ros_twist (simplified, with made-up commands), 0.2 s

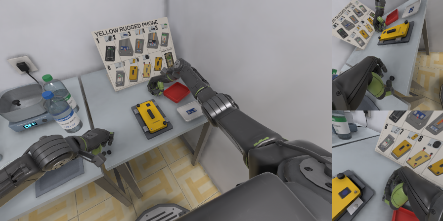R 657 -194 -3, -19 40 -90, 91 42 -1, 2, tips 18 34 106, 18 58 107, 7 44 65, -10 41 57, -21 41 52. L 410 77 23, 1 -1 -100, -78 62 -1, 14, tips 17 -27 107, 17 -68 108, 6 -43 74, -10 -40 66, -21 -39 59. Base. Head -23 49. Camera 95 -31 537, 60 -26 -76, -39 -92 0

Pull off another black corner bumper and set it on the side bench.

right_twist: {linear: {x: 0.001, y: 0.001, z: 0.018}, angular: {x: 0.00, y: 0.00, z: 0.00}}
right_gripper: {position: 0.000}
right_thumb: {thumb_x: 0.000, thumb_y: 0.000, thumb_z: 0.000}
right_index: {index_x: 0.000, index_y: 0.000, index_z: 0.000}
right_middle: {middle_x: 0.000, middle_y: 0.000, middle_z: -0.007}
right_ring: {ring_x: 0.000, ring_y: 0.000, ring_z: 0.000}
right_little: {little_x: -0.001, little_y: 0.001, little_z: -0.005}
left_twist: {linear: {x: 0.000, y: 0.000, z: 0.000}, angular: {x: 0.00, y: 0.00, z: 0.00}}
left_gripper: {position: 0.014}
left_thumb: {thumb_x: 0.000, thumb_y: 0.000, thumb_z: 0.000}
left_index: {index_x: 0.000, index_y: 0.000, index_z: 0.000}
left_middle: {middle_x: 0.000, middle_y: 0.000, middle_z: 0.000}
left_ring: {ring_x: 0.000, ring_y: 0.000, ring_z: 0.000}
left_little: {little_x: 0.000, little_y: 0.000, little_z: 0.000}
cmd_vel: {linear: {x: 0.000, y: 0.000}, angular: {z: 0.00}}
head: {pan: 0.00, tilt: 0.00}
